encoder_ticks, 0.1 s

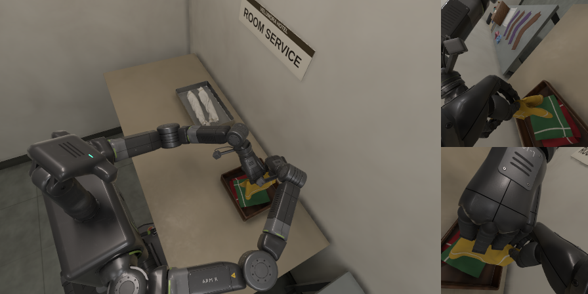R joints 91 28 -80 62 103 -62 -44, 635 -113 1035, 17 -2 -98, 33 94 4, 0, tips 17 44 122, 22 58 126, 3 58 125, -13 53 122, -28 55 109. L joints 76 3 -52 69 74 -80 -47, 545 -91 1040, 26 -3 -97, 11 99 0, 0, tips 16 -44 122, 21 -57 125, 5 -57 124, -13 -53 121, -27 -55 109. Torso joints 308. Base. Camera 152 -334 1875, 37 43 -82, 83 -55 8
3082,2369,1136,2755,3219,1346,1550,0,17,44,122,22,58,126,3,58,125,-13,53,122,-28,55,109,2907,2088,1457,2835,2895,1143,1516,0,16,-44,122,21,-57,125,5,-57,124,-13,-53,121,-27,-55,109,308,0,0,2048

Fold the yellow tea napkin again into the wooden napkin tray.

3083,2334,1133,2734,3205,1353,1576,0,19,69,109,20,41,118,4,50,121,-13,53,121,-28,55,109,2901,2115,1471,2838,2917,1124,1485,0,19,-68,110,20,-40,118,5,-50,121,-13,-52,121,-27,-55,109,308,0,0,2048
